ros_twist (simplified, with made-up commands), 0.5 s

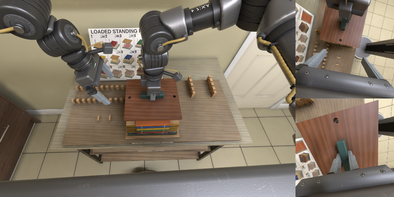R 466 -43 219, 0 0 -100, -100 3 0, 22. L 443 120 311, -1 -34 -94, -100 3 0, 110. Base. Camera 121 -4 722, 54 -3 -84, -6 -100 0

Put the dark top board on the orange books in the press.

right_twist: {linear: {x: 0.001, y: -0.001, z: -0.045}, angular: {x: 0.02, y: 0.00, z: -0.02}}
right_gripper: {position: 0.011}
left_twist: {linear: {x: 0.093, y: 0.068, z: -0.083}, angular: {x: 0.06, y: 0.06, z: 0.57}}
left_gripper: {position: 0.049}
cmd_vel: {linear: {x: 0.000, y: 0.000}, angular: {z: 0.000}}
